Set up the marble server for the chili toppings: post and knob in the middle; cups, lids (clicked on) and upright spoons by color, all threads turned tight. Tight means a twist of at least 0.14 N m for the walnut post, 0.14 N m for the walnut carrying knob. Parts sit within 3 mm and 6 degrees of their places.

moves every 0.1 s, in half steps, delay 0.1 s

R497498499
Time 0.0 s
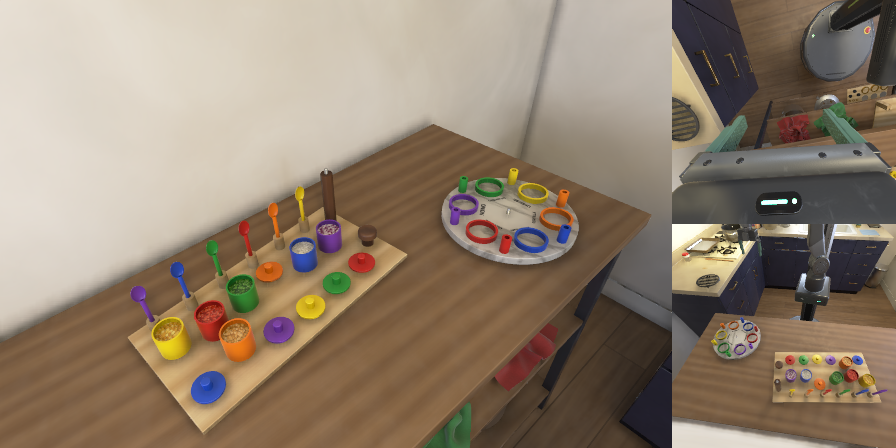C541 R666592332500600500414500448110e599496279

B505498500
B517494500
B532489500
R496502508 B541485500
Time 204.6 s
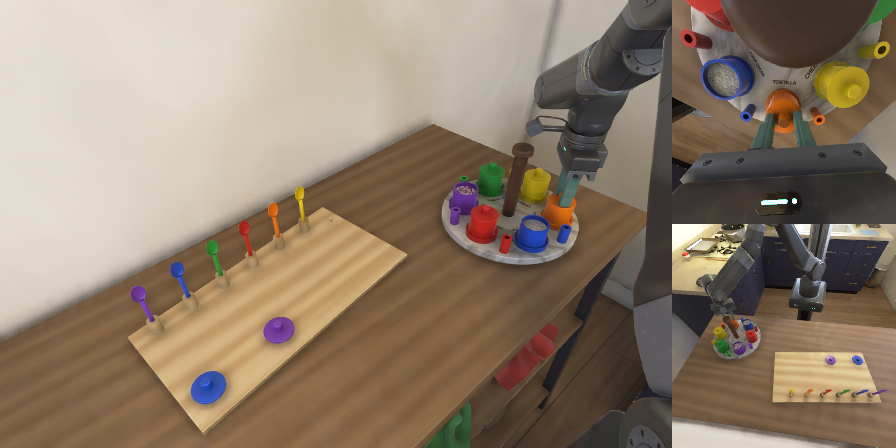C541 R612640423500600500522500598028e587524355

R499494498
R498482497
R494468495
R478454489
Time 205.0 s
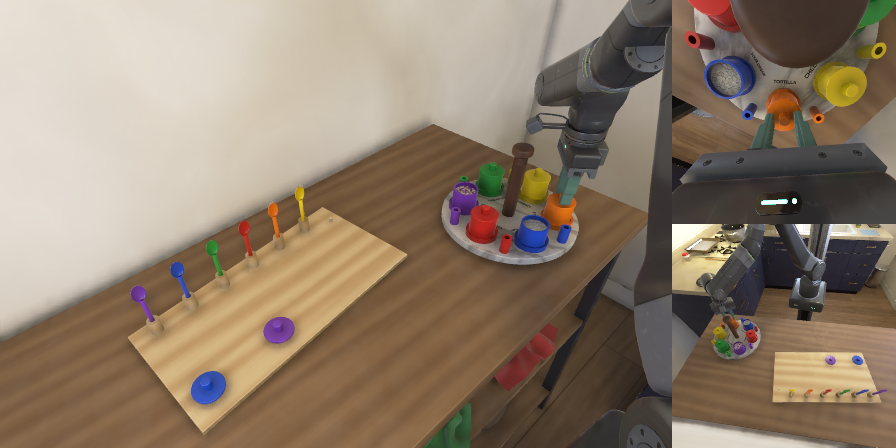C541 R612638423500600500522500598028e586523354

R458446481500498500504
R435460469
R421480462
R409492458
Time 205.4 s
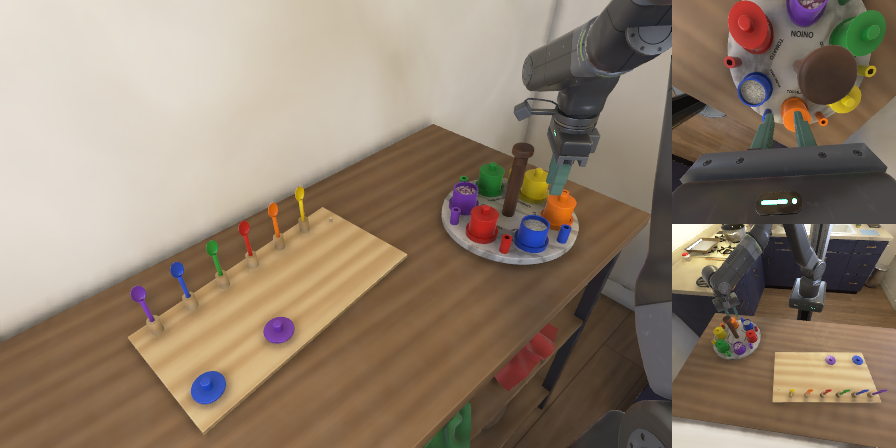C541 R601629418500600500521500598028e582516347

R405496456
R402498456
R402498456
R402498456
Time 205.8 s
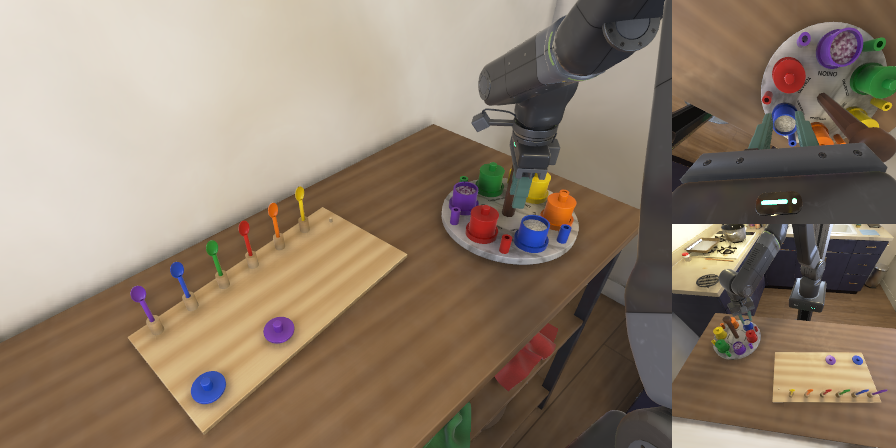C541 R580629409500600500521500598032e572511340

R403498455
R403500455
R403500455
R402498456500498500500
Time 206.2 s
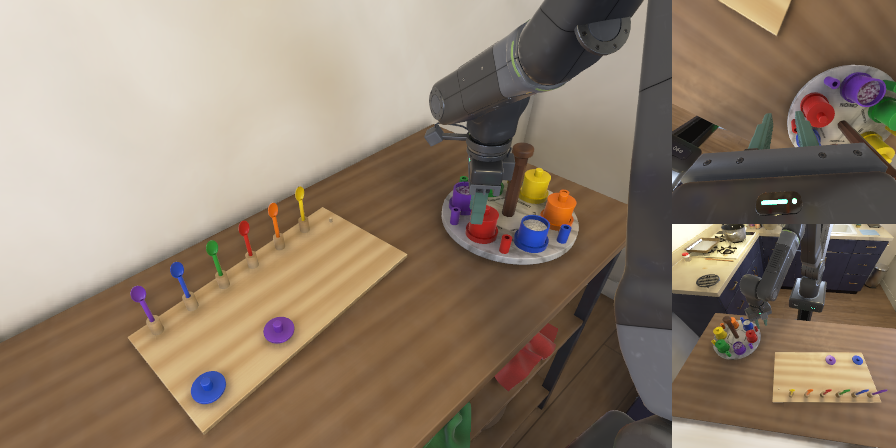C541 R558629400500600500521500598032e562507333

R403498457
R405498456
R405500456
R402502456
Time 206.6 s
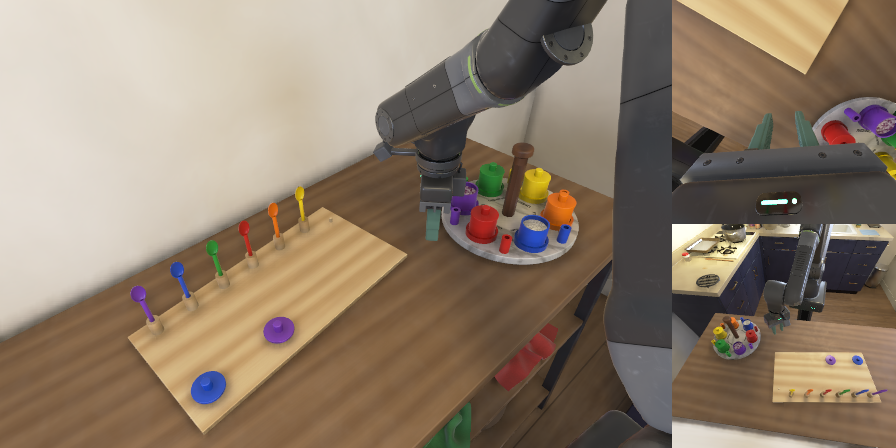C541 R537629391501600500521500598032e553506326

R402504456
R405504456
R405506456499498503500
R405508456
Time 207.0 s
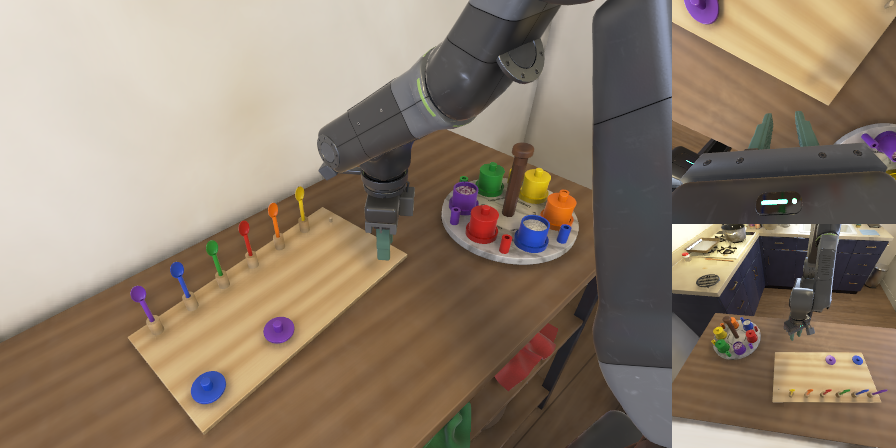C541 R515630381501600500520500598032e544506322

R405510456
R406514458
R406516458
R407520457
